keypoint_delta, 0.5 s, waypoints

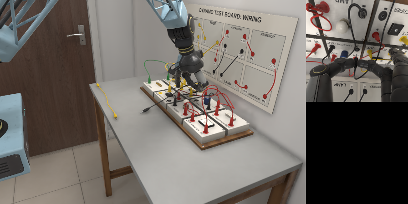R 185 398 914, 30 94 17, -49 0 87, 3, tips 0 -17 159, 30 94 177, 0 10 161, -30 95 176. Camera 503, 0 46 89, 100 0 0

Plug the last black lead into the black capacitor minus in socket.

R500518500499499504503499496t500512493i500500500m500483489r500500500
